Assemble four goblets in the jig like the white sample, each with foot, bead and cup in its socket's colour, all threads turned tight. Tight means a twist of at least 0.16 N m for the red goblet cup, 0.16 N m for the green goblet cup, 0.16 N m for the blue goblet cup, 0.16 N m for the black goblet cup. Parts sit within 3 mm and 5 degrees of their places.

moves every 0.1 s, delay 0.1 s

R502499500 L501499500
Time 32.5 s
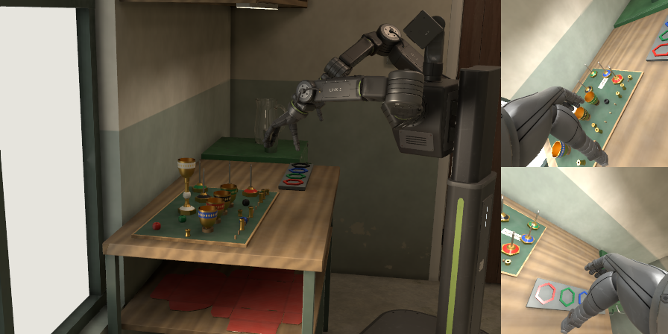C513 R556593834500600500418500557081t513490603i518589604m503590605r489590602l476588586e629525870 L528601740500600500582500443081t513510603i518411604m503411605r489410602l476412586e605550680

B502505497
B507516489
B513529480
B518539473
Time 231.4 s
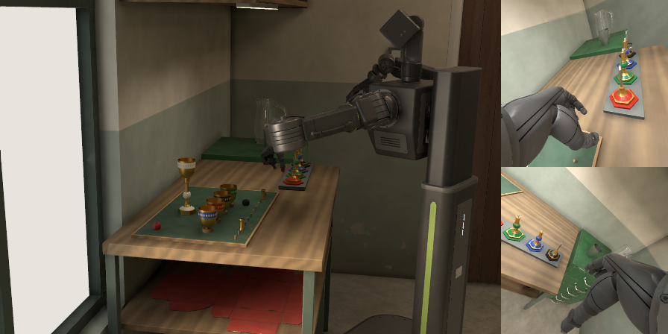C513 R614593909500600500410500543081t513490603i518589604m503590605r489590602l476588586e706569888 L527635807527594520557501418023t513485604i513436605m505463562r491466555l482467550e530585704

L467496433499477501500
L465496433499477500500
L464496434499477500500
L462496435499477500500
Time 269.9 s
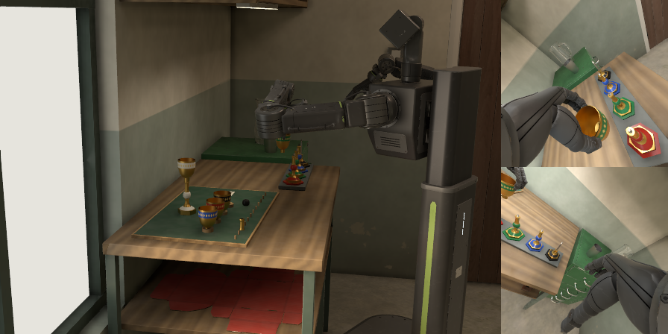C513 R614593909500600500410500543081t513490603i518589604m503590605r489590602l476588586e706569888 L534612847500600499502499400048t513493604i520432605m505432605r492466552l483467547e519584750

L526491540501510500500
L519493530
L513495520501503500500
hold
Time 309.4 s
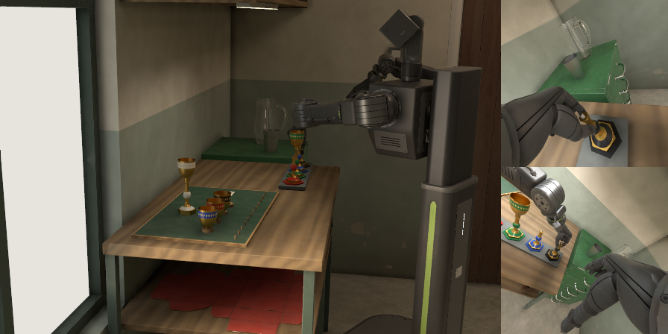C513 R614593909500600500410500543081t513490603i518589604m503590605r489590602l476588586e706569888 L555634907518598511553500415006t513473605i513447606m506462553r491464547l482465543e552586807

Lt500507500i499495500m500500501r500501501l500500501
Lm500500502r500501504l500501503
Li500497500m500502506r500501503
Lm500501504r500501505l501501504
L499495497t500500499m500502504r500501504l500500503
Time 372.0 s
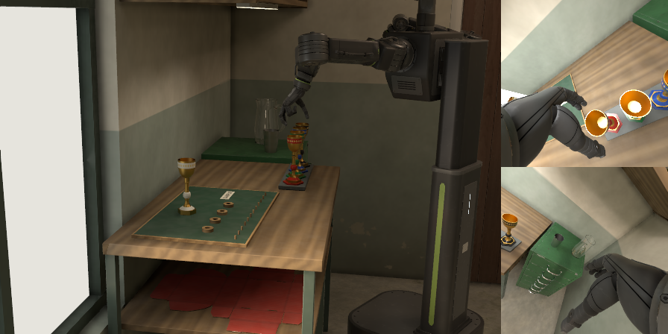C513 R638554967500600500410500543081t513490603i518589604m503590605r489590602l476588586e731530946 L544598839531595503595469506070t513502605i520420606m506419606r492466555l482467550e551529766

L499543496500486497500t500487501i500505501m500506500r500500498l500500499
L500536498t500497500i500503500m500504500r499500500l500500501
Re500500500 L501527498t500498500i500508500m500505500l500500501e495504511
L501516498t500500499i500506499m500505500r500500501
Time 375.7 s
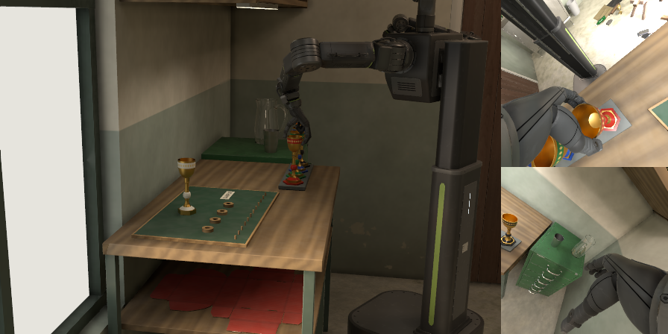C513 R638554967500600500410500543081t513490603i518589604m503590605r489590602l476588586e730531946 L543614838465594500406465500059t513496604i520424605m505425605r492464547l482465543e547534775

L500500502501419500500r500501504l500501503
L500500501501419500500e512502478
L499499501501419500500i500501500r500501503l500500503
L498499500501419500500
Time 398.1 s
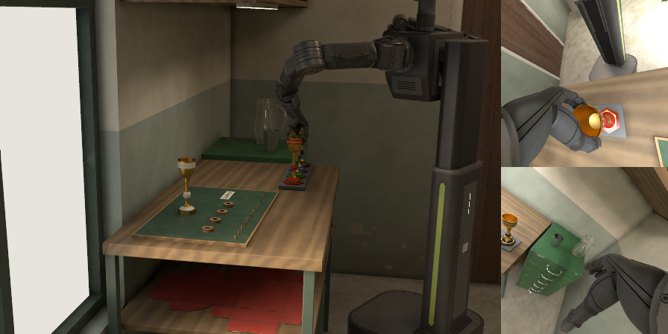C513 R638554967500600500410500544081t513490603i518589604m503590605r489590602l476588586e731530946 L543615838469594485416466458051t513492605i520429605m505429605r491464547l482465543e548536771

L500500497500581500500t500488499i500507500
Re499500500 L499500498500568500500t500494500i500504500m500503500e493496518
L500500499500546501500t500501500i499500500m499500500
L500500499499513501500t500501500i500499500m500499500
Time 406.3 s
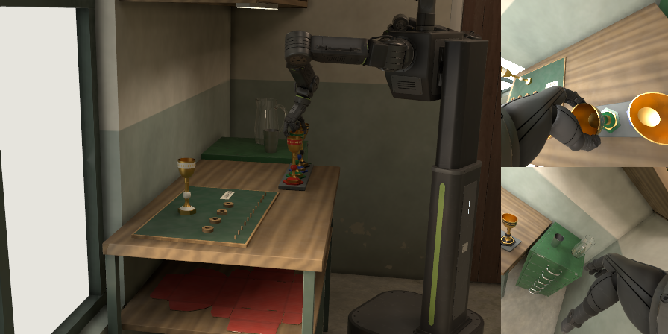C513 R638554967500600500410500544081t513490603i518589604m503590605r489590602l476588586e731530945 L548614861532594512588466533048t513488604i520428605m505427605r492466554l482467549e542530798

L501500500500507500500t500485498i499512499m500510499r500500498l501500498
L501500500500529499500t500490499i499509500m500507500r500500498l500500498
L501500501500552499500t500493499i499507500m500505500r500500498l500500498
L501500501500570499500t500494500i499505500m500504500r500500498l500500498e502502476
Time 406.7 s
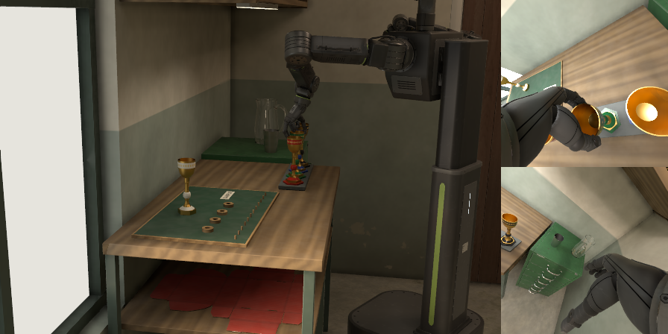C513 R638554967500600500410500543081t513490603i518589604m503590605r489590602l476588586e731530945 L548614862533594507592466520050t513490605i521429605m505428605r492466551l483467546e542529798

L501500501501577500500t499496500i499504500m500502500r500499498l500499498e503509473
L501500501501579500500l500499499
L502500500501580500500t500493500i499506500m501503500l500499500
L502500500500580500500t500489499i500507500m501505500e502506485
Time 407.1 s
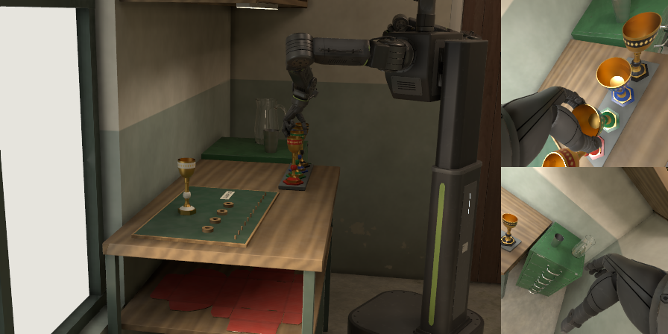C513 R638554967500600500410500543081t513490603i518589604m503590605r489590602l476588586e731530946 L548614861528594480577465446051t513492605i520429605m505428605r492465549l482466544e543531790

L502499500500580500500t500487499i500508500r499499499l500499499
L502500499500580499500
L502500499501580499500t500489499r500499498
L502500498501581499500t500490499i499506499l500500499
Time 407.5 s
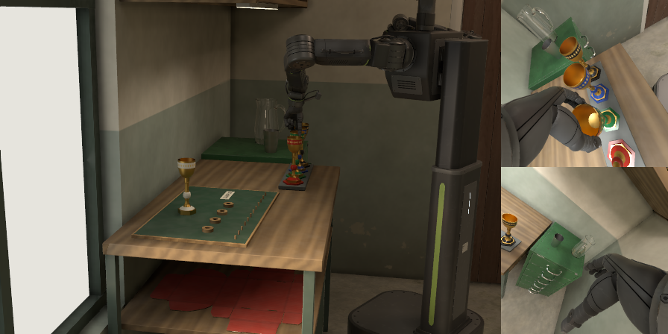C513 R638554967500600500410500544081t513490603i518589604m503590605r489590602l476588586e731530945 L548614861502594465507465407050t513491605i521429606m506428605r491465548l482465544e543532787

L502500498501581499500t500491499m500504499
L502500498500581500500i499505500
L502499498500581500500t499492499e496505521
L502499497499580500500t499494500i499505500m500503500r500500501l500500501
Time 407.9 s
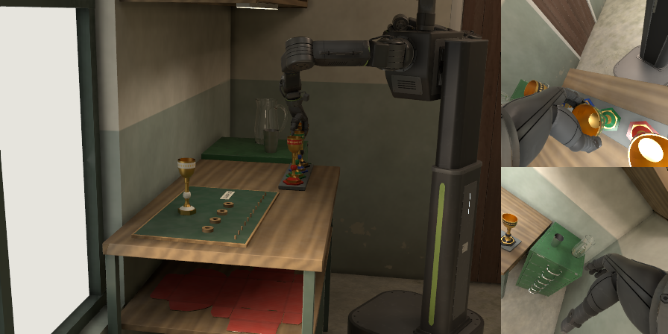C513 R638554967500600500410500544081t513490603i518589604m503590605r489590602l476588586e731530945 L547614861478594474440466428050t513491604i520429605m505428605r492464547l482465543e543534790

Re499500500 L501499497499580500500e497499526
L501500497499580500500i499506500m500503500r500500502l501501502e498496527
L500499498499574500500t499495500i500503500m500502500r500500501l500501501
L500499498499554500500t500499500i500501500m500501500r500500499l500500499
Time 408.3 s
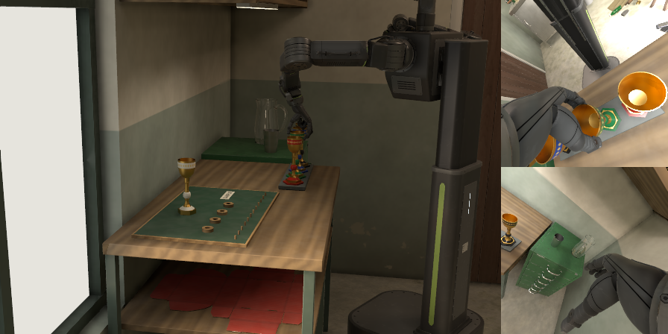C513 R638554967500600500410500543081t513490603i518589604m503590605r489590602l476588586e731530945 L547614861466594505407466510051t513492605i520429605m505428605r492464549l482466544e542534797

L500499499499524500500t500501500i500499500m500499500
Re499499500 L500499500499484500500t500501500i500498500m500498500e500498500
L501500500499452500500t499502500i500498500m500497500
L501500501500431500500t500502500i500497500m500497500e501498485
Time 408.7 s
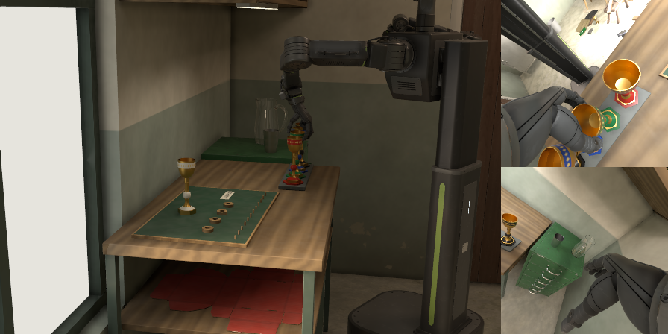C513 R638554967500600500410500543081t513490603i518589604m503590605r489590602l476588586e731530946 L547614861468594511411466530055t514494605i520427605m505427605r492464547l481465543e542534800

L500500501500422500500t500506500i500495500m500495500r500500501l500500501
L500499501500420500500t500505500m500497500l500501503
L499499500500419500500t499503500i500498500r500501505l501502503e503493479
L499499500501419500500r500501503l501501504
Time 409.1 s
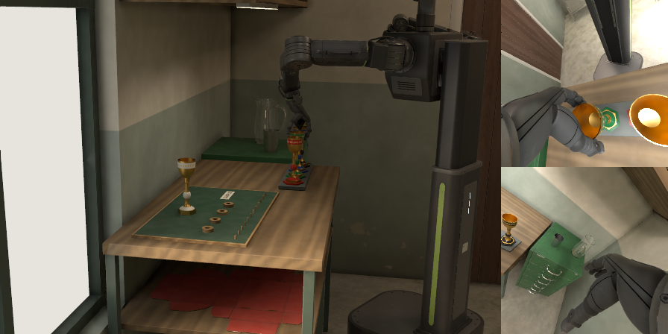C513 R638554967500600500410500543081t513490603i518589604m503590605r489590602l476588586e731530945 L547614861468594486413465464064t513498605i520422605m505422605r492464548l481466544e542533795

L499499500501419500500e503498481
L499499501501419500500r500500502l500500503
L499499500501419500500
L499500500502419500500
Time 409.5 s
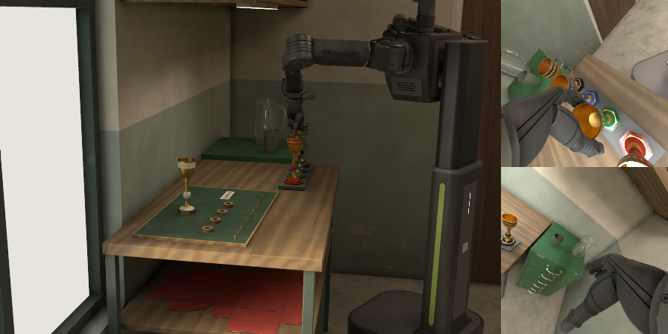C513 R638554967500600500410500543081t513490603i518589604m503590605r489590602l476588586e731530946 L547614861493593465483464408065t513499605i520422605m505422605r492465552l482467549e543532789

L499500499502419500500r500500502l500500501
L499499499501419500500
L498499498501419500500e498508507
L498499498500419501500r500501501e497503515
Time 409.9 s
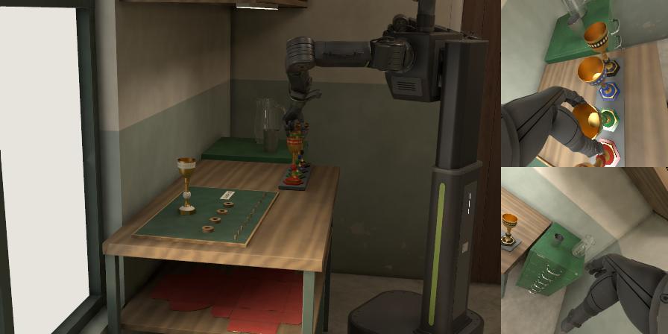C513 R638554967500600500410500543081t513490603i518589604m503590605r489590602l476588586e731530946 L548614861520594471552465422065t513499605i520422605m505422605r492465554l482467550e543534786

L499500498500419501500t500497500i500504500m500504500e496502520
Re499499500 L500500498500419501500t500496500i500505500m500505500e496494528
L501500497500426501500t500496500i500505500m500505500e497487532
L500499498499448501500t500496500i500505500m500505500
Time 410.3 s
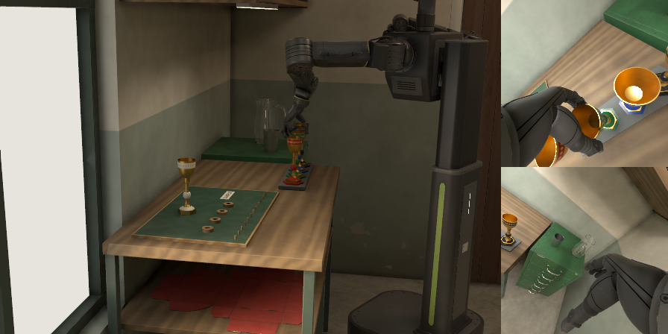C513 R638554967500600500410500544081t513490603i518589604m503590605r489590602l476588586e731530946 L548614862535594501594465501058t513496605i520426605m505426605r492466555l482467550e543535791

L500499498t500496500m500500501
Lm500501500
Lt501488499i499505500m500506499r500500498l500500498
Lt501480498i499510500m500511498l501500498
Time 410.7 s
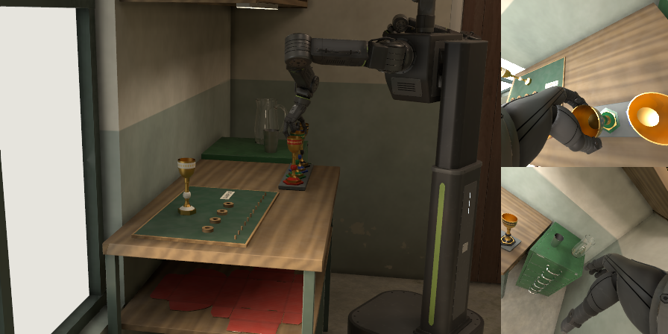C513 R638554967500600500410500544081t513490603i518589604m503590605r489590602l476588586e731531946 L548614862532594512588466533052t513493605i520429605m505427605r492466555l482467550e542532797

Lt501483498m500509498r500500497
L501500499500517500500t500486498i499510499m500510499l501500498e500495497
L501500500500541500500t500491499i499507499m500508499r500500498
L501500501500563500500t500494500i499506500m500506500r500500498l500500498
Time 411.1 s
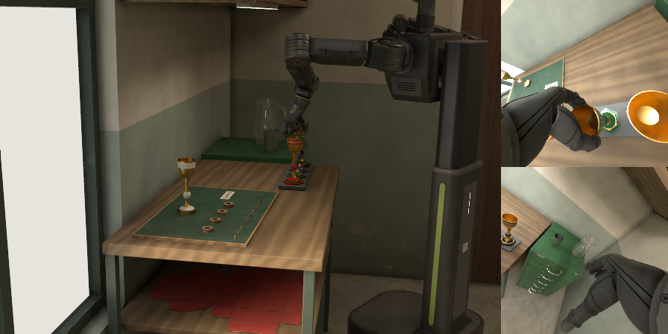C513 R638554967500600500410500543081t513490603i518589604m503590605r489590602l476588586e731530946 L548614862533594509590466526048t513490604i520430605m505429605r492466552l483467547e542531797

L501500501500575500500t499496500i499504500m500504500r500500498l500500498e502502476
Re499501501 L502499501501579499500t499496500i500503500m500503500e502509474
L502499500501580499500t499496500r499499499l500499499
L502500499501581500500l500499500
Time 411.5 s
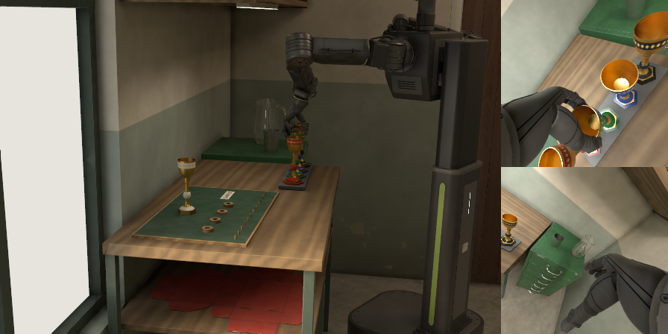C513 R638554967500600500410500544081t513490603i518589604m503590605r489590602l476588586e731530945 L548614862530594483582465455050t513492605i520430605m505429605r492467550l482467545e543531792

L502499499501581500500t498494500
L502500499501581500500t498493500i499504500m501504500
L502500499501580500500r500499500
L501500499501580500500
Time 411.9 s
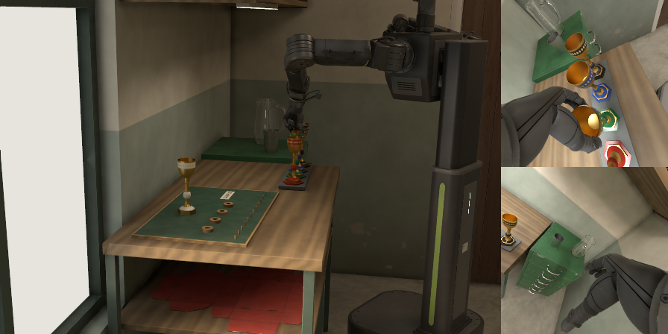C513 R638554967500600500410500544081t513490603i518589604m503590605r489590602l476588586e731530946 L548614861506594466517465408050t513492605i520430605m505429606r491466550l482466545e543532787

L501500498500580500500t499492499m500505499r500499499l500500499e497503515
Re499499501 L501500498500581499500i500505499
L502500498500581499500e497505520
L502500498500581499500t499493500
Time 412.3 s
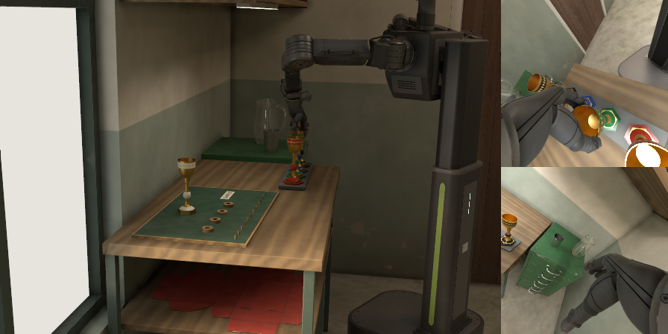C513 R638554967500600500410500544081t513490603i518589604m503590605r489590602l476588586e731530946 L547614861477594473440465428050t513492604i520431605m505429605r492465549l482466544e543532790

L501499497500581499500t499495500i499503500m500503500e497503524
L501499497500581500500t499496500i499502500m500502500r500500501l500500501e498499526
Re500498500 L500499497500580500500t499497500e498494526
L500500498499564500500t500498500i500501500m500501500
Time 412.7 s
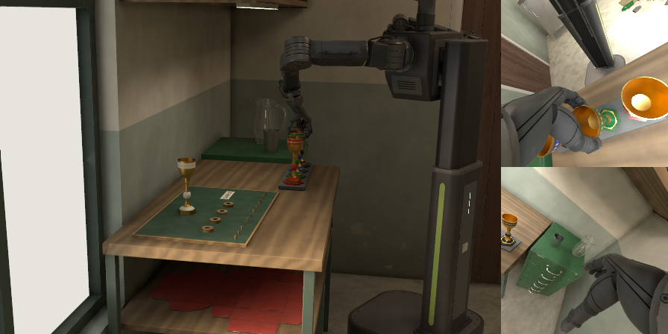C513 R638554967500600500410500544081t513490603i518589604m503590605r489590602l476588586e731530946 L547615861466594501406466500051t513493605i520430605m505429605r492465549l482466545e542534796

L500499499499541500500t500501500i501500500m501500500r500500499l500500499
L501499499499503500500i500499500m500499500
Re499500501 L501499500500466500500t499502500i500498500m500498500e500500494
L501500500500439500500t499502500i500498500m500498500
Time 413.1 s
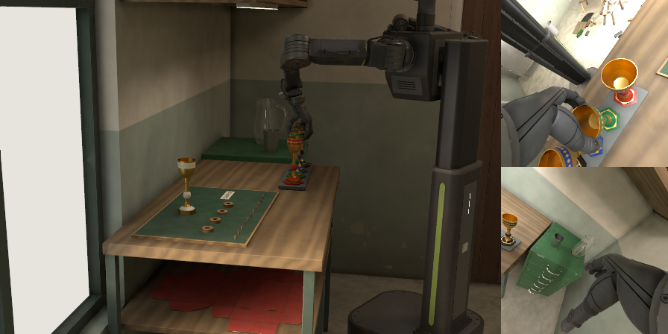C513 R638554967500600500410500544081t513490603i518589604m503590605r489590602l476588586e731530946 L547614862469594513413466536053t513494605i521429605m505428605r492465549l481466544e542533801

L500500501500425500500t500504500i500496500m500496500e501499483
L500499501500421500500t500505500i500493500m500495500r500500502l501501502
L500499501500419500500t500503500l501502503e502495481
L500499500501419500500i499497500r500501505l501501504
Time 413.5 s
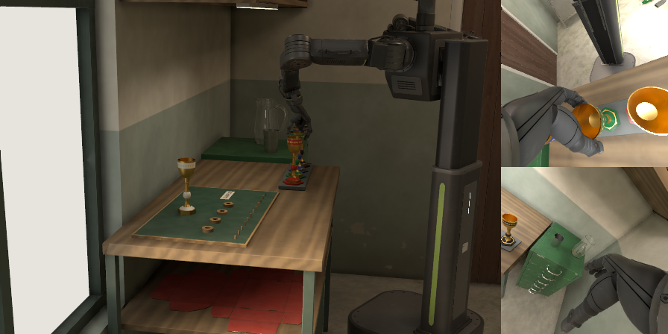C513 R638554967500600500410500544081t513490603i518589604m503590605r489590602l476588586e731530946 L547614861468594486413465465063t513498605i521423605m505423605r492465550l482467545e542532796

L499499500501419500500i499500500l500500503e503499479
L499499500502419499500r500501504l500500502
L499499500502419499500r500500502
L499499500502419500500l500500501
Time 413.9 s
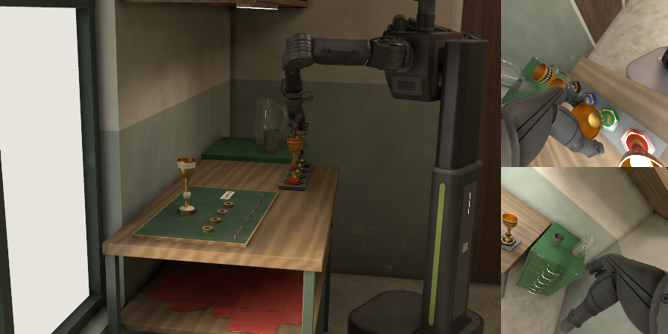C513 R638554967500600500410500543081t513490603i518589604m503590605r489590602l476588586e731530946 L547615861490594466473465410065t512499605i520422605m505422605r492466555l482467549e543531790

L499500500501419500500
L498500499501419500500e500505500
L498499499501419500500
L498499498501419501500
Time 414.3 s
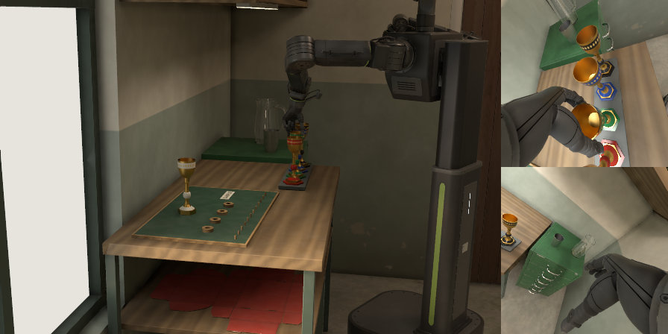C513 R638554967500600500410500543081t513490603i518589604m503590605r489590602l476588586e731531946 L548615861520594471552465422065t512499605i520422605m505422605r492466555l482467550e543533787

L499499498500419501500t500499500i500502500m500501500e497503519
L499499497500419501500t500495500i500506500m500505500e496498522
L500500497500420500500i500506500e496489529
L501500497500436501500t500495500i500506500m500505500
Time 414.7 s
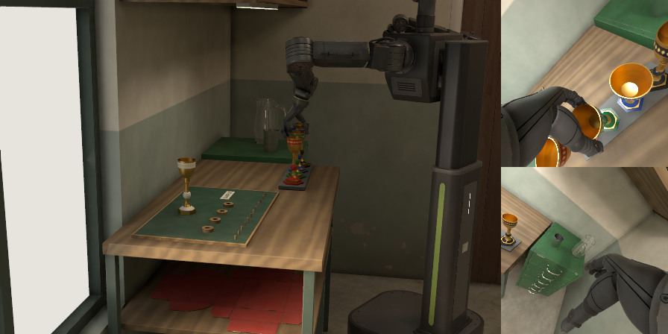C513 R638554967500600500410500543081t513490603i518589604m503590605r489590602l476588586e730531946 L548614861535594497593465491059t513496605i520426605m505425605r492466555l482467550e543534791

L501500497499460501500t500499500i500501500m500501500e498489519
Lt500490500i500506501m500505500r500500499
Lt501480498i499511500m500509499r500500497l501500498
Lt502475496i499513499m500512498
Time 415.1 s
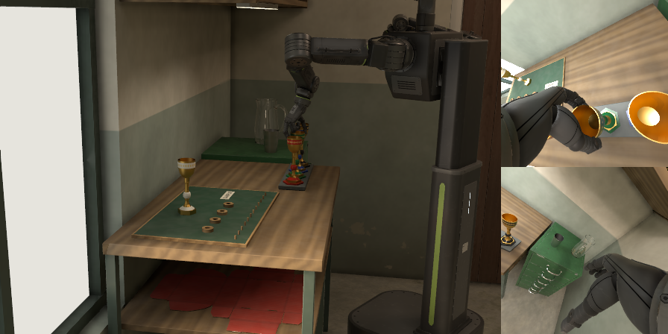C513 R638554967500600500410500544081t513490603i518589604m503590605r489590602l476588586e731530946 L548614861532594512588466533051t512492605i520429606m505428605r492466555l482467550e542531797

Lt502480497i499511499m500510498
Lt501485498r500500498l501500498
L501500500500507499500t501492499i499507499m500506499r500500498
L501500500500529499500t500495500i499506500m500505500r500500498l500500498
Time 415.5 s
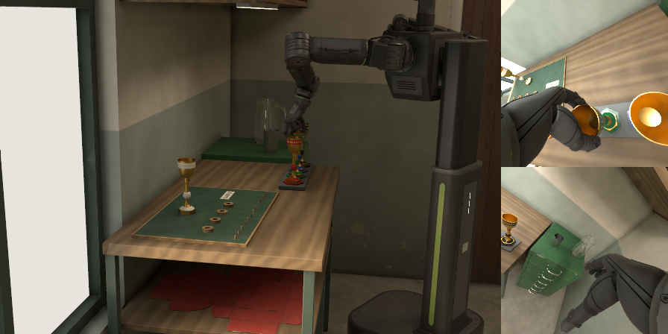C513 R638554967500600500410500544081t513490603i518589604m503590605r489590602l476588586e731530946 L548614861531594512588467533049t513490604i520430606m505429605r492466552l483467547e542531797

L501500501500552499500t500496500i499504500m500503500r500500498l500500498
L501499501500570499500t499497500r500499498l500499499
L501499501500577500500t499496500r500499499
L501499500501580500500t499494500e504509477
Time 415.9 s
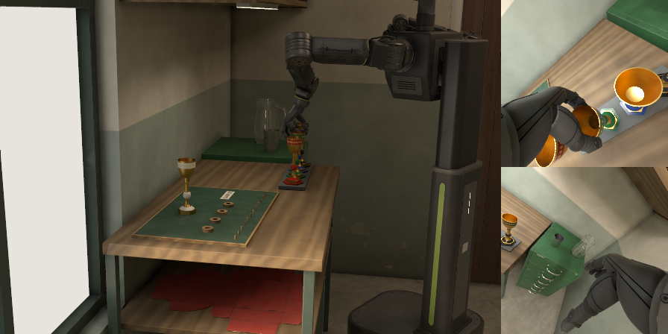C513 R638554967500600500410500543081t513490603i518589604m503590605r489590602l476588586e731530946 L548615861534594493592465484051t513492605i520430606m505429605r492466549l482467545e542530794

L502500500501581500500t499492500i500505500m500504500
L502500500501581499500t499491499i500506499l500499499
L502499499501581500500m500505499r499499499
L502500499501580500500t499492499
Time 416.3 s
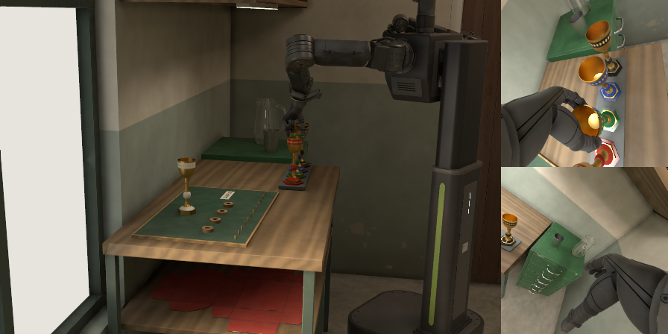C513 R638554967500600500410500543081t513490603i518589604m503590605r489590602l476588586e730531946 L548615861517594469546465418050t513492605i520430605m505429605r492465549l482466544e543532788

L502499499501580500500t498494500i499505500m500504500
L502499499501580499500t498496500i499504500m501503500e498500511
L502499498500581499500t498497500i499503500m501502500r500500501l500501501
L502499498500581499500t499496500r500501502l500501502
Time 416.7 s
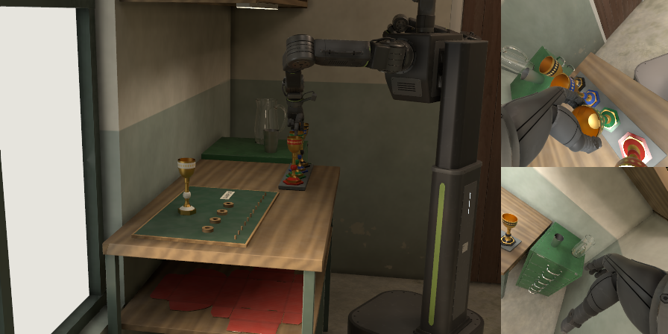C513 R638554967500600500410500544081t513490603i518589604m503590605r489590602l476588586e730531946 L548615861487594468467465412051t513492605i520430605m505429605r491465549l482465544e543532788

L502499498500581499500t499495500i500504500m500503500e496505521
L502500498500581499500t499493500
L501500497500581499500i500505500m500504499r500500499l501500499
Re500499500 L501500497500581500500r500499499e498497526
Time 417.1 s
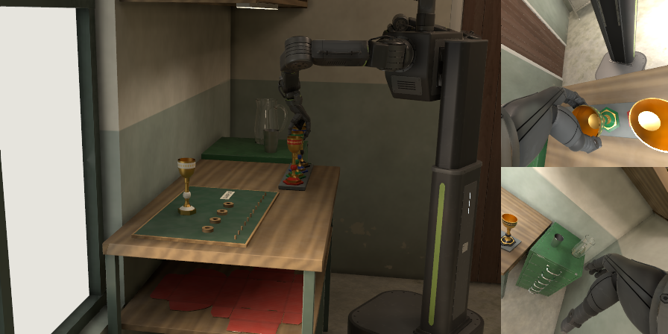C513 R638554967500600500410500544081t513490603i518589604m503590605r489590602l476588586e731530946 L547615861467594489411466470050t513492605i520430605m505428606r491466551l482466546e542533794

L501499497500573500500t499496500i499503500m500503500l500500499
L500499498500553500500t500499500i500501500m500500501r500500501l500500501
L500499499499523500500t500501500i500499500m500499500
Re499500501 L500499500500484500500t500501500i500498500m500498500l500500501e500498500
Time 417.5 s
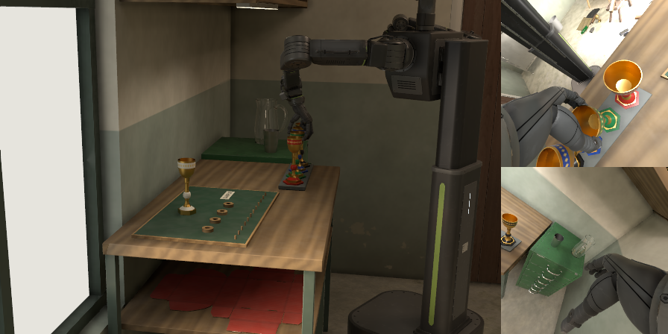C513 R638554967500600500410500544081t513490603i518589604m503590605r489590602l476588586e731530946 L547615861468594513412466534051t513493605i520430605m505428606r491465550l482466545e542533800

L501500501500452501500t500502500i500497500m500497500
L501499501500431501500t500503500i500497500m500497500
L501499501500422500500t500505500i500494500m500495500r500501501l500500501e502496480
L500499501501419499500m500497500r500501502
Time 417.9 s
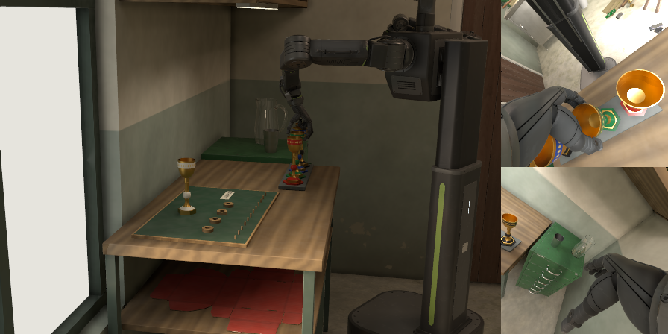C513 R638554967500600500410500543081t513490603i518589604m503590605r489590602l476588586e731530946 L547615861465594498406465495058t513495605i520426605m505425606r491465551l481466546e542533798

L499500501501419499500r500501503l500500501
L499499501501419499500i499500500r500500502l501500501e503501477
L499499500501419499500r500500502l501500501
L499499500501419500500r500500502l500500501
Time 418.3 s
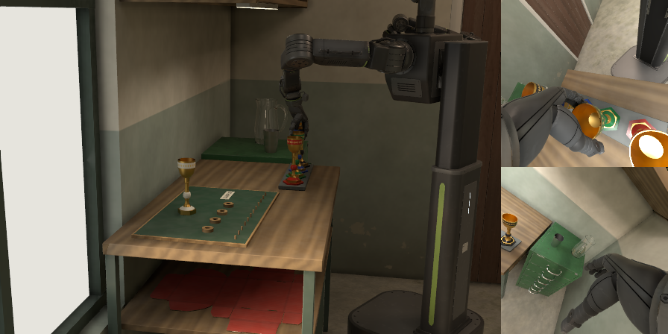C513 R638554967500600500410500543081t513490603i518589604m503590605r489590602l476588586e730531946 L547615861480594472445465424064t513499605i520422605m505422606r492466554l482467547e543532792

L499500500501419500500l500500501
L499500500501419500500l500500501
L499499500501419500500
L498499499501419500500l500500501e499504503
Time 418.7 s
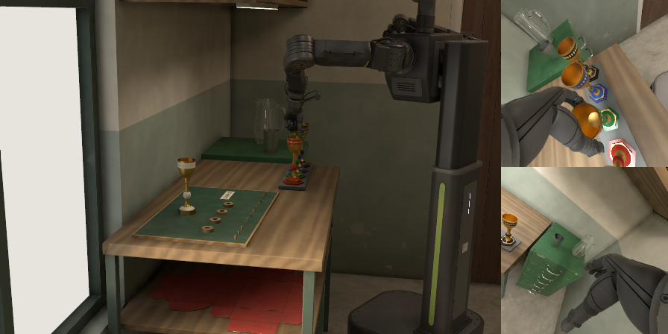C513 R638554967500600500410500543081t513490603i518589604m503590605r489590602l476588586e730531946 L548615861509594466524465410064t513499605i520422605m505422606r492466555l482467549e543532787

L498499499501419501500
L498499498501419501500e497501514
L499500497500419501500t500497500i500504500m500503500l501501501
Re499499500 L500500497500419501500t500496500i500505500m500505500e496497526
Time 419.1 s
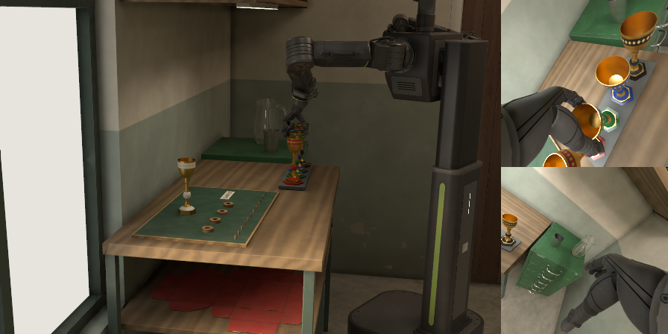C513 R638554967500600500410500544081t513490603i518589604m503590605r489590602l476588586e731531946 L548614861532594486585465461064t513499605i520422605m505422606r492466555l482467549e543534788

L501500497500426500500i500505500e497490529
L501499498500448501500t499496500i500505500m500505500
Lt499496500
Lt500499500i500501500m500501499
